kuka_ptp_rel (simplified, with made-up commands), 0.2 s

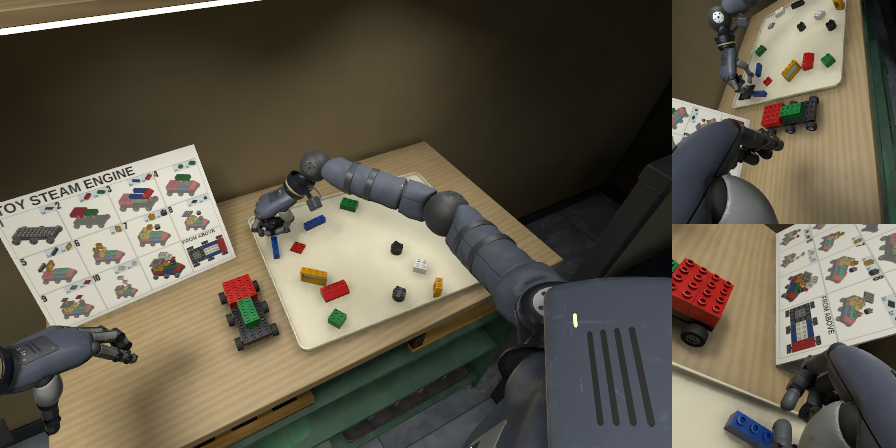R joints 68 49 -59 58 96 -62 -41, 675 -372 65, 4 4 -100, 77 64 5, 1, tips 18 35 106, 19 59 108, 6 44 74, -10 40 66, -22 39 59. L joints 87 23 -53 56 101 -100 -57, 614 131 254, 0 0 -100, 8 100 0, 96, tips 15 12 123, 21 -106 124, 4 -106 125, -13 -107 122, -28 -104 102. Torso joints 635. Base. Camera 216 192 818, 32 -63 -71, -89 -46 2

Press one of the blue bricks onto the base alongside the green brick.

R: PTP_REL {A1 -0.16, A2 -0.18, A3 0.11, A4 -0.94, A5 0.02, A6 0.06, A7 -0.64}
R: GRIP(1.1)
L: PTP_REL {A1 0.01, A2 -0.05, A3 -0.02, A4 -0.09, A5 -0.02, A6 0.00, A7 -0.04}
